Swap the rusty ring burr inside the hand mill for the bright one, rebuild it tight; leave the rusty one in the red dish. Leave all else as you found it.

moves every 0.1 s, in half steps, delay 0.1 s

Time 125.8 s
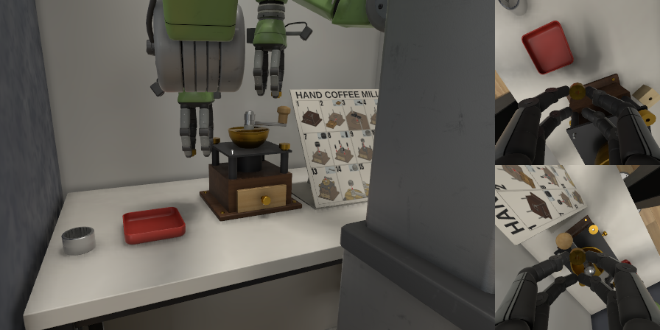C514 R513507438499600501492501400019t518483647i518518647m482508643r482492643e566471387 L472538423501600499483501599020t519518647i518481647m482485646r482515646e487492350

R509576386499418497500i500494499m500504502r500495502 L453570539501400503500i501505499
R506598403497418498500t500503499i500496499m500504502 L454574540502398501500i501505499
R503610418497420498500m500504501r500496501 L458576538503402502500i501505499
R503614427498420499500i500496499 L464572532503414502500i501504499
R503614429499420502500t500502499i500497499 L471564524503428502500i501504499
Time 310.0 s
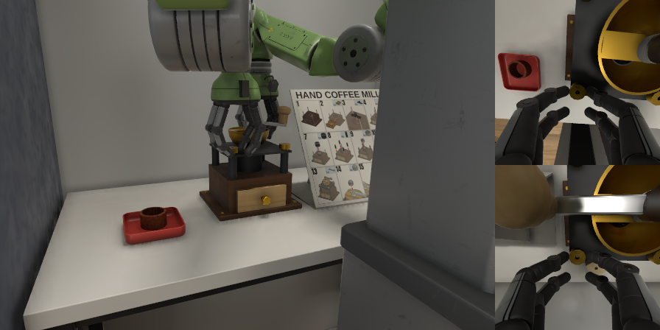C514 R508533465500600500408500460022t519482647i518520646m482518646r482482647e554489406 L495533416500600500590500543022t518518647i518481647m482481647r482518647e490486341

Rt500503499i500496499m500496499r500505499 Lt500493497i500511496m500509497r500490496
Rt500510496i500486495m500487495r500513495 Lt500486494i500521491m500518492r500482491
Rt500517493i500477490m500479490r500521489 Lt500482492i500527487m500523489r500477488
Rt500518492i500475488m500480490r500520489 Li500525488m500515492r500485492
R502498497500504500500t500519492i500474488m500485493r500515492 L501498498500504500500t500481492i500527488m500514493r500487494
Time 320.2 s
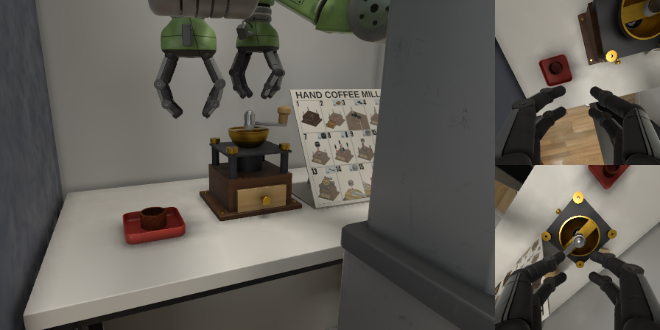C514 R509507441499600502408499539036t519474646i518526646m482526647r482474646e563474389 L476513400500600500600500510036t519526646i518474647m482474646r482526646e491475329

R579516405
R596516432
R609516464
R610516497
R601514519
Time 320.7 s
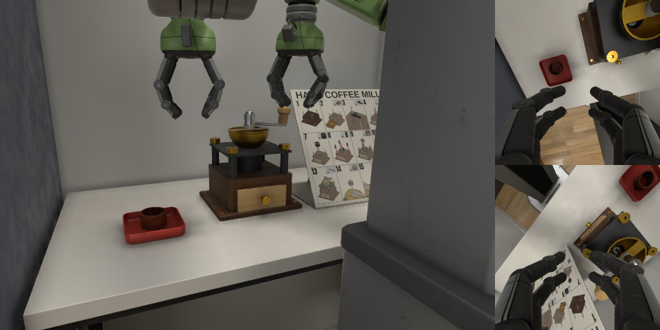C514 R532511425499600501408499539036t519474646i518526646m482526647r482474646e582477371 L475513401500600500600500510036t519526646i518474647m482474646r482526646e491475330

R579510527
R560508525
R539504517
R524502507
R511500502
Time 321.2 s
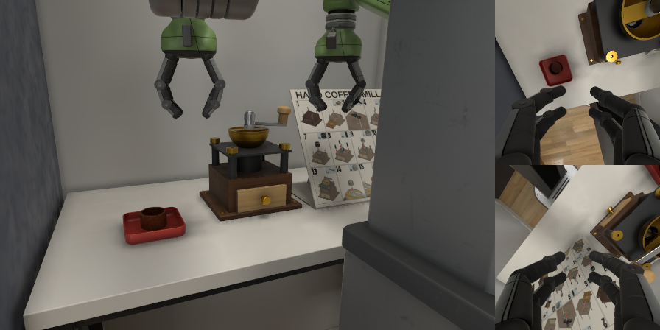C514 R548513431500600500408500539036t519474646i518526646m482526647r482474646e583476367 L475513401500600500600500510036t519526646i518474647m482474646r482526646e491475330

hold
R503500499500500500500
hold
hold
hold
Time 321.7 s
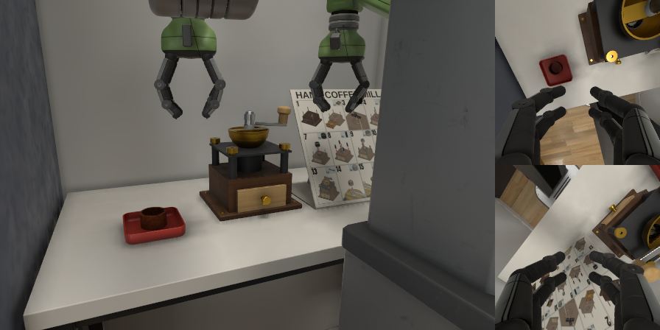C514 R549513431500600500408500539036t519474646i518526646m482526647r482474646e583476367 L475513401500600500600500510036t519526646i518474647m482474646r482526646e491475330

hold
hold
L499500497
hold
hold
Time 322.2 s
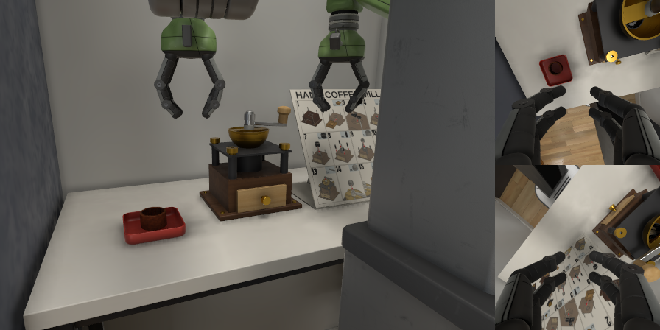C514 R549513431500600500408500539036t519474646i518526646m482526647r482474646e583476367 L475513401500600500600500510036t519526646i518474647m482474646r482526646e491475329

hold
hold
hold
hold
hold
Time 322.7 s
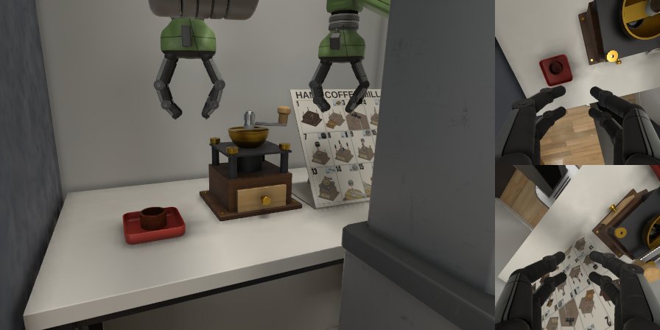C514 R549513431500600500408500539036t519474646i518526646m482526647r482474646e583476367 L475513400500600500600500510036t519526646i518474647m482474646r482526646e491475329

done
